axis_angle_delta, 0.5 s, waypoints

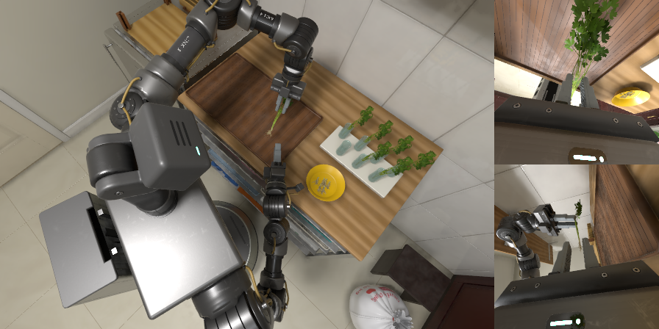R 421 93 118, 56 83 0, 0 0 -100, 22. L 518 224 130, -29 -20 -94, 57 -82 0, 16. Base. Camera 138 -173 919, 18 31 -93, 87 -50 0

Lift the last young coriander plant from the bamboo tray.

right position: 0.0 0.0 0.0
left position: 0.9 -2.8 0.2; rotation: -0.28 0.34 0.90 1.5; gripper: 1.5
base: 0.0 0.0 0.0
